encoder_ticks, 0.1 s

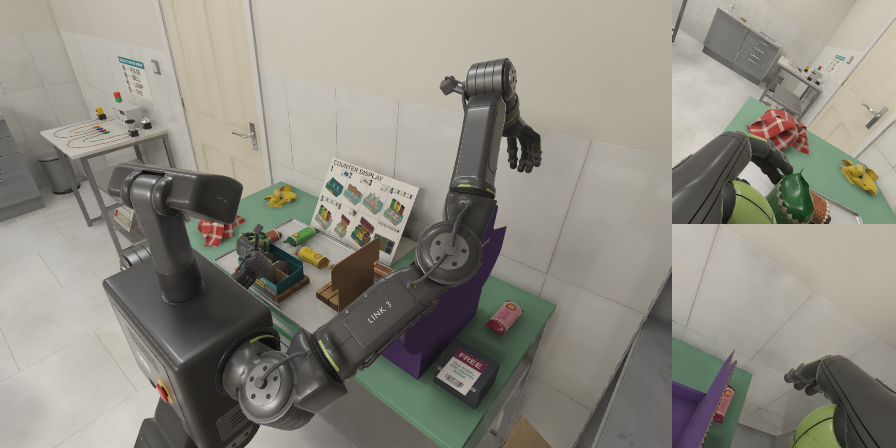R joints 121 22 -66 42 -116 102 -155, 600 -261 1381, 0 0 -100, 98 -19 0, 96, tips 15 -12 123, 21 106 124, 4 106 125, -13 107 122, -28 104 102. L joints 0 16 -1 117 -50 -82 138, 458 446 962, 85 40 -35, 42 -91 -1, 49, tips 16 -14 124, 25 -79 125, 7 -78 125, -10 -42 56, -22 -42 51. Torso joints 452. Base. Camera -154 -540 1732, 60 60 -54, 69 -72 -2
3425,2302,1292,2530,729,3209,282,96,15,-12,123,21,106,124,4,106,125,-13,107,122,-28,104,102,2050,2232,2039,3378,1479,1117,3614,49,16,-14,124,25,-79,125,7,-78,125,-10,-42,56,-22,-42,51,452,0,0,2048

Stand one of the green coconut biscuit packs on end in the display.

3425,2301,1292,2529,729,3209,282,96,15,-12,123,21,106,124,4,106,125,-13,107,122,-28,104,102,2046,2230,2037,3376,1475,1119,3619,34,17,-43,118,23,-63,122,5,-63,121,-11,-42,56,-22,-42,51,452,0,0,2048
